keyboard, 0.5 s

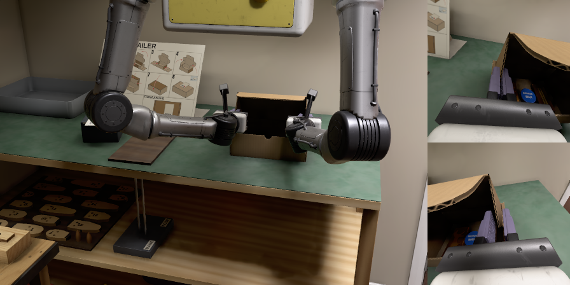R 270 509 1375, 23 11 97, 97 -2 -23, 18. L 64 509 1427, 26 11 96, 96 2 -26, 2. Base. Camera 1468, 0 39 92, 100 1 0

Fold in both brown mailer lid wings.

R> a10 r5 s40 L> x2
